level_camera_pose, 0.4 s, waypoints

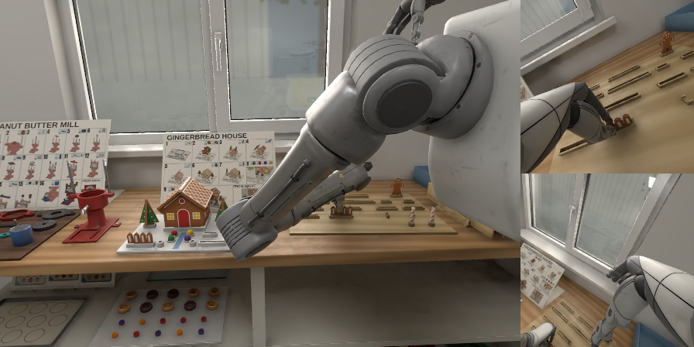R 388 -114 922, -30 94 13, -20 -19 96, 104, tips 9 -10 133, 25 112 135, 7 113 135, -11 113 131. L 245 387 927, 17 98 5, 6 4 -100, 0, tips 17 -39 135, 18 -60 137, 6 -47 80, -11 -43 71. Base. Camera 1281, -1 27 96, 100 2 0
R597472480470594513480481596104t500500500i500500500m500500500r500500500 L561597482517598505506504400000t500500500i500500500m500500500r500500500 B500500500

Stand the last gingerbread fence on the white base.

L561596482t502483493i503517492m501500496r500500497
